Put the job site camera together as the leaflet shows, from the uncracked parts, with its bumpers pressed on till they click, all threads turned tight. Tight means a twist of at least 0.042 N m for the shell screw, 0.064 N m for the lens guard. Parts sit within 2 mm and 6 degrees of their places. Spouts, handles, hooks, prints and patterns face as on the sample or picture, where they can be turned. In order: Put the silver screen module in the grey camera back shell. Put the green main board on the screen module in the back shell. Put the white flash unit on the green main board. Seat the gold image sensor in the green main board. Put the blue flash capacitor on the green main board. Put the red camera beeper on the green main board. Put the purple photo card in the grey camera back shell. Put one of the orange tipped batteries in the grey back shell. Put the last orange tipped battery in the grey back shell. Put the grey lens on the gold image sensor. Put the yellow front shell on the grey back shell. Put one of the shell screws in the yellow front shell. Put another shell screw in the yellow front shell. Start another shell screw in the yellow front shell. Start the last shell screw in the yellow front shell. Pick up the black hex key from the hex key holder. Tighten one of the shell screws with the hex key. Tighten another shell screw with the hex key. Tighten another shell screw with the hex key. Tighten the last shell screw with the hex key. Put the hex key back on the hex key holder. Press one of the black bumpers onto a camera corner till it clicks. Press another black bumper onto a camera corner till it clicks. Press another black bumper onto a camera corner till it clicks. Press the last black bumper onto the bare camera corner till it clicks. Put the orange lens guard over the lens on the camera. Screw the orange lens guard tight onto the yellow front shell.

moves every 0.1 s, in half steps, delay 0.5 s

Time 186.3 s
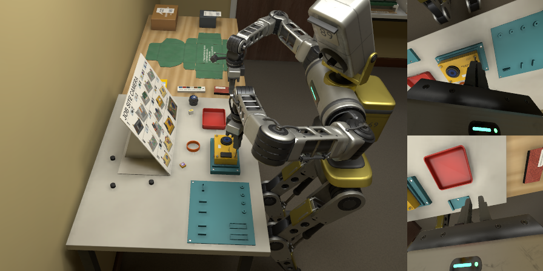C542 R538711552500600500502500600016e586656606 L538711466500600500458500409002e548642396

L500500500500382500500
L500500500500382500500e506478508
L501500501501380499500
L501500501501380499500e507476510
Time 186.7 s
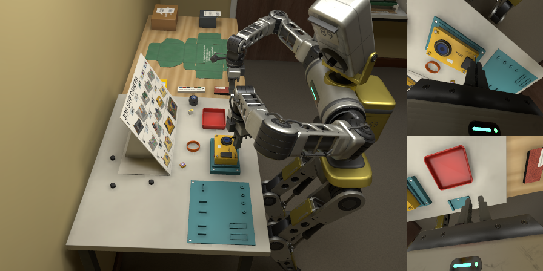C542 R538712552500600500502500600016e586656606 L539711466500600500544500410002e549638397

L501502499499382499500
L500500500500382500500e509474511
L500500500500382500500
L500500500500382500500e510474513
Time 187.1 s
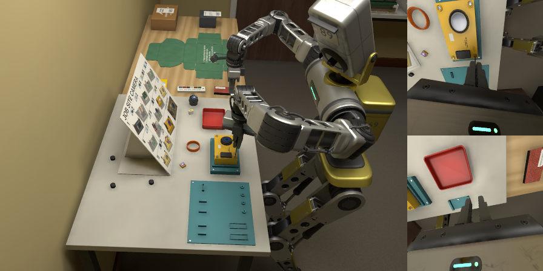C542 R538712552500600500502500600016e586656606 L539711466499600500594500467002e550634399

L499500501500380500500
L501498501501380499500e513470518
L500500500501382499500
L500500500500382500500e514468522
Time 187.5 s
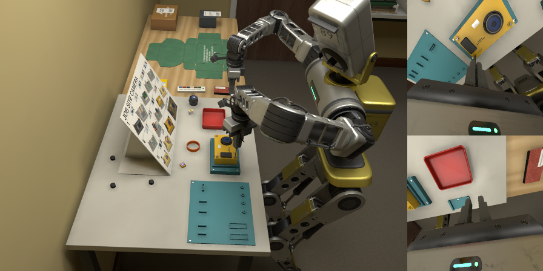C542 R538712552500600500502500600016e586656606 L539711466500600500578500562002e552629401

L499502501500382500500
L499504501500382500500e517468531
L500504500500382500500
L500502500500390500500
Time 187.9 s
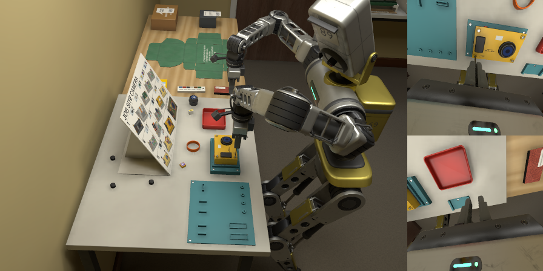C542 R538712552500600500502500600016e586656606 L539711466500600500500500600002e554623404

L500502500500430500500
hold
L500500500500496500500
hold
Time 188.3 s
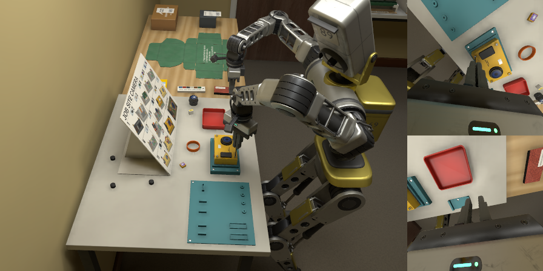C542 R538712552500600500502500600016e586656606 L538712467500600500422500563002e557616410

hold
L500508500
L500514500500502500500
L500510500500508500500e497500506
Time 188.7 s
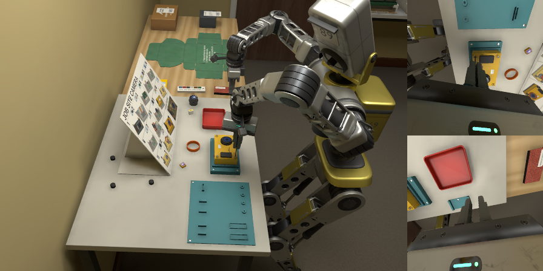C542 R538712552500600500502500600016e586656606 L539712467500600500403500525002e559612414

L500506500500512500500
hold
hold
L500506500500550500500e481528473
L500506500500598500500
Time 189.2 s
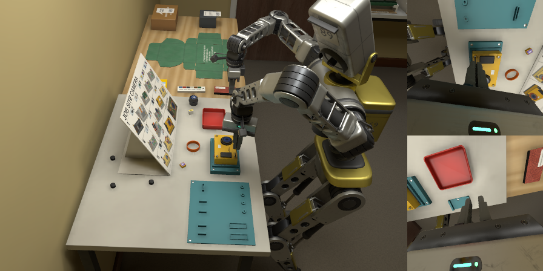C542 R538711552500600500502500600016e586656606 L539713467500600500403500525002e559613414

L500506500501616499500
L500506500501616499500
L500506500500618500500e484534476
L501506499500618500500
